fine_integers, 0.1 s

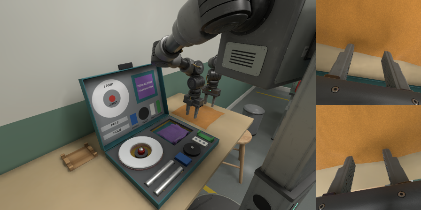R 466 -214 43, -1 0 -100, 96 29 -1, 46. L 403 -6 44, 0 0 -100, -96 -28 0, 46. Base. Camera -225 582 546, 77 -43 -47, -48 -88 2
46593,-21372,4337,-18660,-25182,74,4567,40320,-554,4426,-25157,18781,44,4568,0,0,0

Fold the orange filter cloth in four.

47735,-21078,4018,-18680,-25213,30,4567,41466,-259,4110,-25159,18779,32,4568,-9,1,4
